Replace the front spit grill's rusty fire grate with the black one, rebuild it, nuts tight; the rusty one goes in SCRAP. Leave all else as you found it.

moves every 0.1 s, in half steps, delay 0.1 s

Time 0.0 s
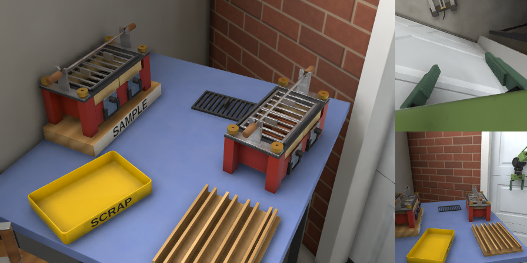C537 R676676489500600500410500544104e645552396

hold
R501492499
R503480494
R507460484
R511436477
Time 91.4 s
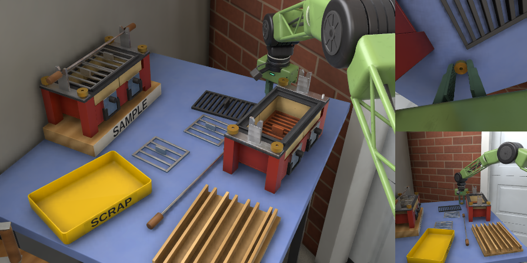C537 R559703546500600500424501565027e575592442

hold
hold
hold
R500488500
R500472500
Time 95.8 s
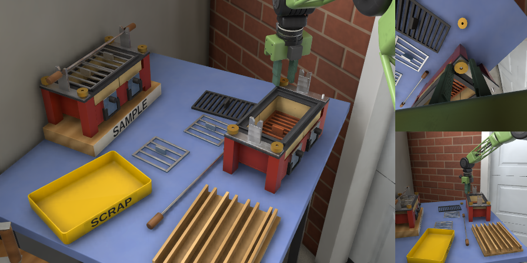C537 R560673527500600500593500537034e577559424

hold
hold
hold
hold
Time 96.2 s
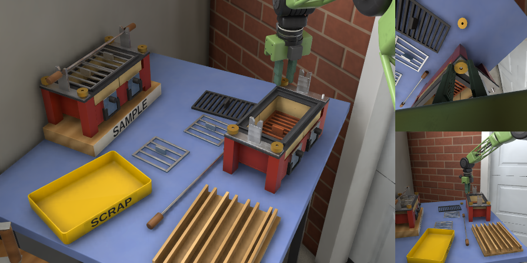C537 R560673527500600500593500537026e577559424

hold
hold
R500498500500466500500
R500498500500432500500
R500498500500420500500
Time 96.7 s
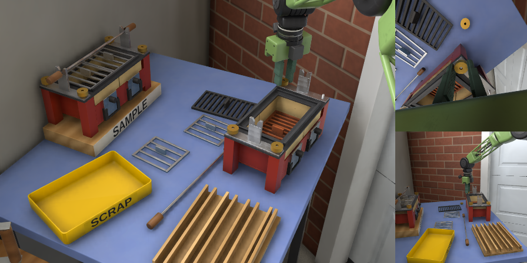C537 R560673527500600500589500546025e577559424

R500498500500420500500
R500498500500420500500
R500498500500420500500
R500498500500418500500
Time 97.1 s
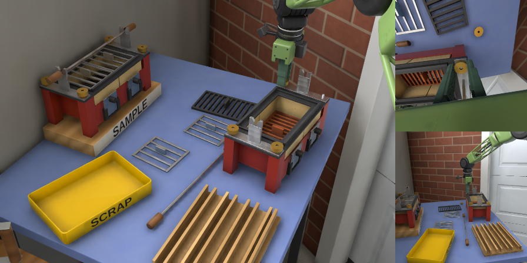C537 R560673527500600500546500589025e577559424

R500498500500418500500
R500498500500420500500
R500498500500420500500
R500498500500420500500
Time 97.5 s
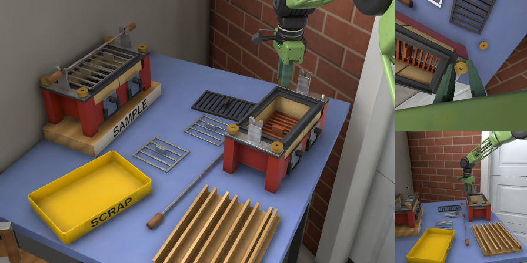C537 R560673527500600500478500597025e577559424

R500498500499420499500
R500498500499420499500
R500498500500420500500
R500498500499418501500
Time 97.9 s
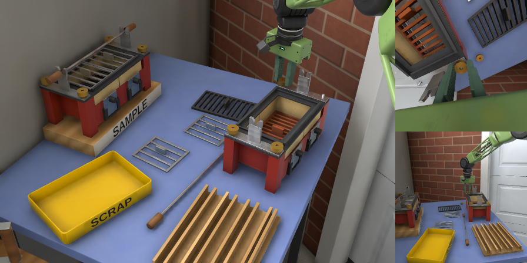C537 R560673527500600500426500567024e577559424

R500498500499418501500
R500498500500420500500
R500498500500420500500
R500498500500420500500
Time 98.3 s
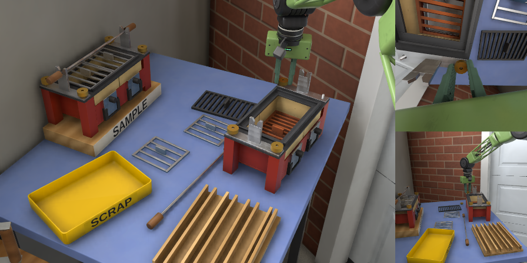C537 R560673527500600500401500511024e577559424

R500498500500420500500
R500498500500420500500
R500498500500420500500
R500498500500418500500
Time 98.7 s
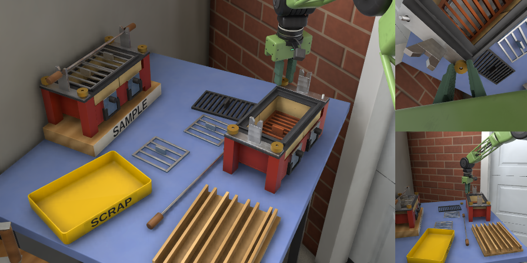C537 R560673527500600500413500452024e577559424

R500498500500418500500
R500498500500420500500
R500498500500420500500
R500498500500420500500
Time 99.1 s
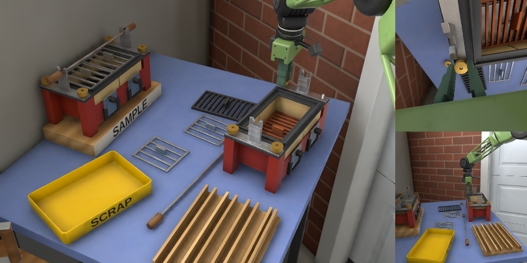C537 R560673527500600500457500410024e577559424

R500498500500420500500
R500498500500420500500
R500498500500420500500
R500498500500418500500
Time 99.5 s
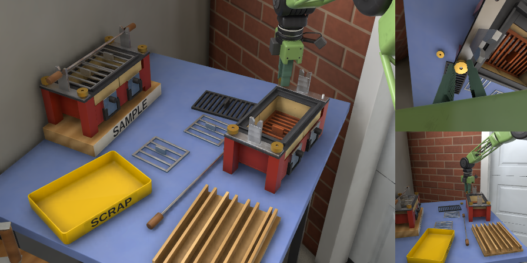C537 R560673527500600500517500401024e577559424

R500498500500418500500
R500498500500420500500
R500498500500420500500
R500498500500420500500
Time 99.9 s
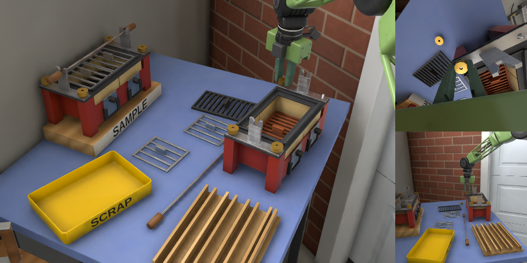C537 R560673527500600500566500425024e577559424

R500498500500420500500
R500498500500420500500
R500498500500430500500
R500498500500460500500
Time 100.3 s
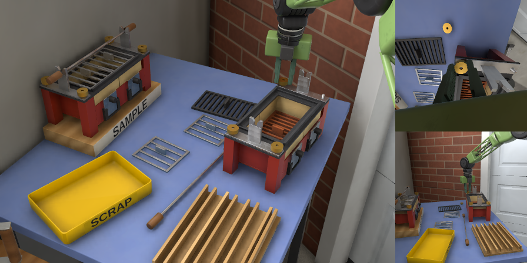C537 R560673527500600500599500483024e577559424

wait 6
R500496500
hold
hold
R500496500500500500510
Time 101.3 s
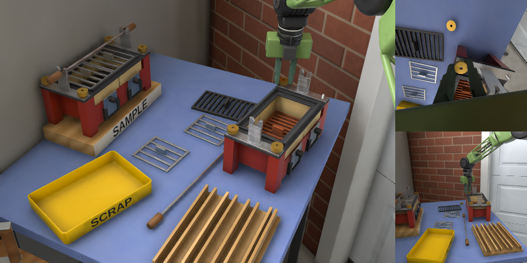C537 R560673527500600500600500494024e577559424

R500496500500500500509
hold
hold
R500502500499510499500
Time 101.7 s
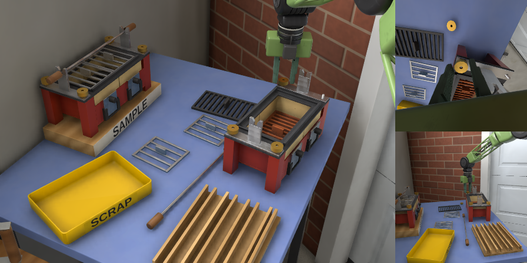C537 R560672527500600500600500494034e577559423

R500502500500540500500
R500502500500568500500
R501498499500580500500
R500500500500580500500
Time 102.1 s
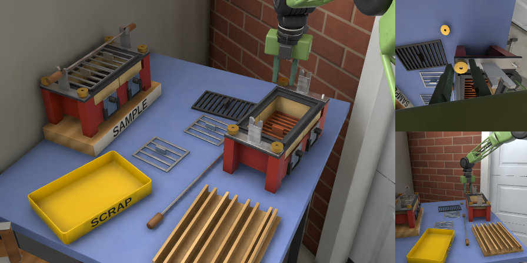C537 R560672527500600500591500459034e577559424

R500500500500580500500
R500500500500580500500
R500500500500580500500
R500500500500580500500
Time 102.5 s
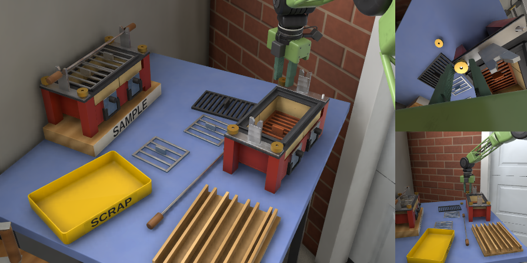C537 R560672527500600500551500414034e577559424

R500500500500582500500
R500500500500582500500
R500500500500580500500
R500500500500580500500
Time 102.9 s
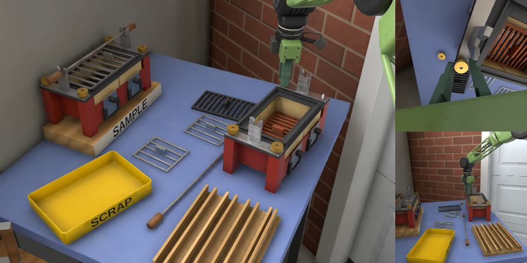C537 R560672527500600500491500400034e577559424

R500500500500580500500
R500500500500580500500
R500500500500580500500
R500500500500580500500
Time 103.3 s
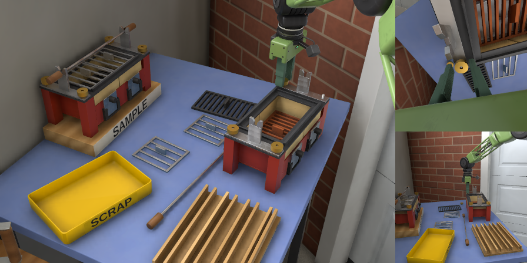C537 R560672527500600500435500424034e577559424

R500500500500580500500
R500500500500580500500
R500500500500582500500
R500500500500582500500
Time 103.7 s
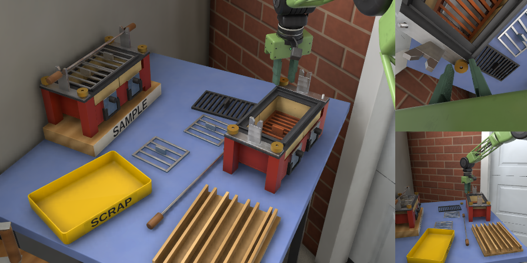C537 R560672527500600500405500468034e577559424

R500500500500580500500
R500500500500580500500
R500500500500580500500
R500500500500580500500
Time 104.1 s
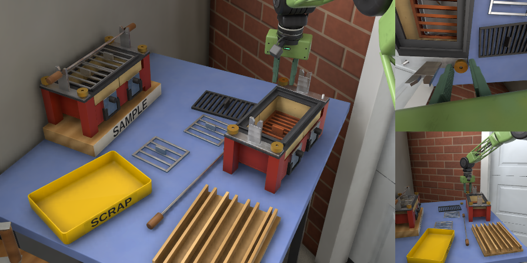C537 R560672527500600500407500537034e577559424

R500500500500580500500
R500500500500580500500
R500500500500580500500
R500500500500580500500
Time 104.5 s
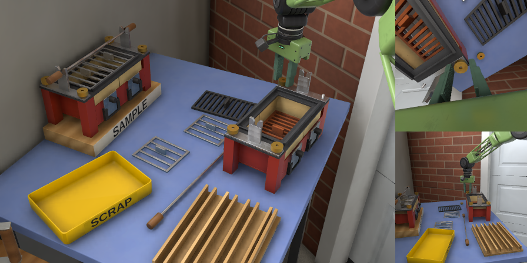C537 R560672527500600500439500579034e577559424

R500500500500580500500
R500500500500582500500
R500500500500582500500
R500500500500580500500
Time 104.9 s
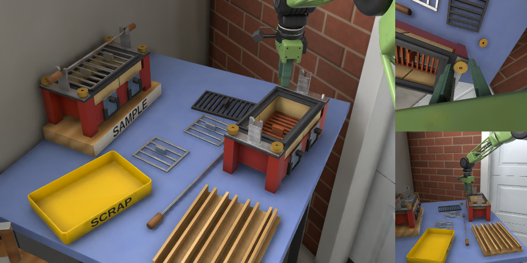C537 R560672527500600500505500600034e577559424

R500500500500580500500
R500500500501580499500
R500500500500580500500
R500498500500580500500
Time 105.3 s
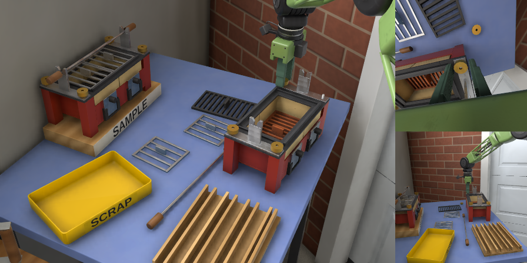C537 R560672527500600500561500579034e577559424

R500500500500580500500
R499502499500566500500
R500500500500534500500
hold
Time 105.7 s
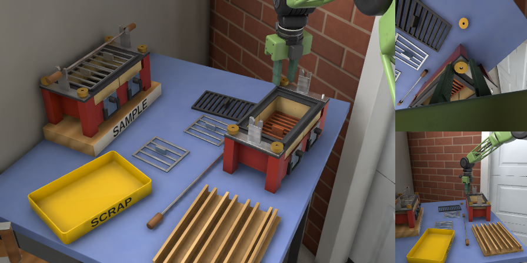C537 R560672527500600500593500538034e577559424

hold
R500500500500498500466
hold
hold
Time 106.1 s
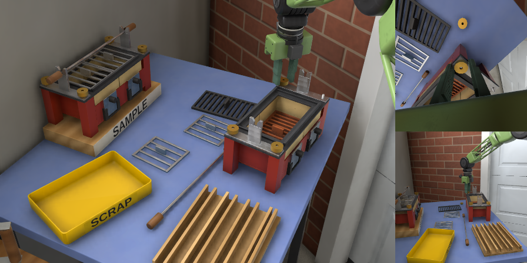C537 R560672527500600500593500537032e577559424

hold
hold
hold
R500500500500484500500
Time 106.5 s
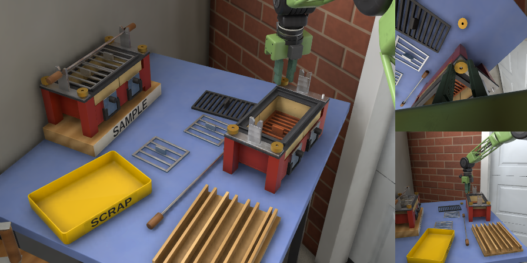C537 R560672527500600500593500537026e577559424

R500500500500452500500
R500500500500428500500
R500500500500422500500
R500500500500420500500
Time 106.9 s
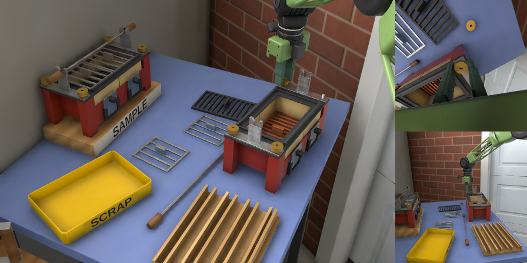C537 R560672527500600500571500570026e577559424

R500500500500420500500
R500500500500420500500
R500500500500418500500
R500500500500418500500
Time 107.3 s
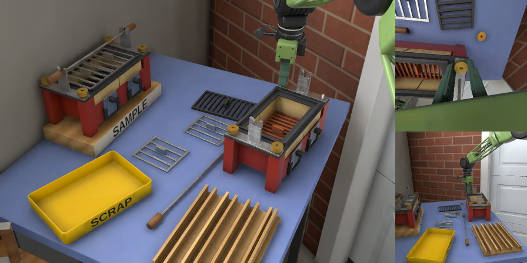C537 R560672527500600500518500598026e577559424

R501500501500420500500
R501500501500420500500
R501500501500420500500
R500500500500420500500
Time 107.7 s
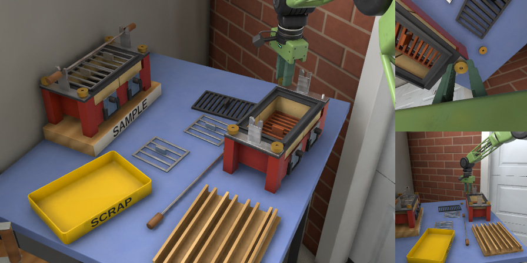C537 R560672527500600500464500593026e577559424

R500500500500420500500
R501500501500420500500
R501500501500420500500
R501500501500418500500
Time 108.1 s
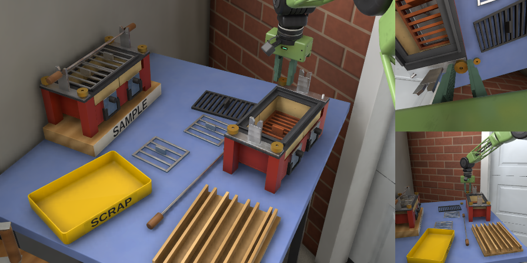C537 R560672527500600500413500549026e577559424

R501500501500418500500
R501500501500420500500
R500500500500420500500
R500500500500420500500
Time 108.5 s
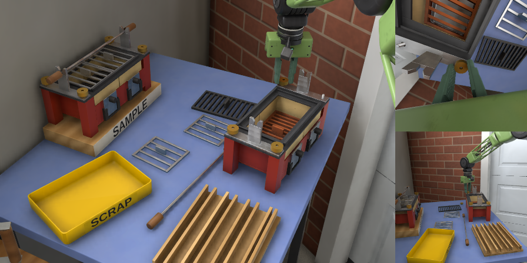C537 R560672527500600500401500489026e577559424

R501500501500420500500
R501500501500420500500
R500500500500420500500
R500500500500420500500
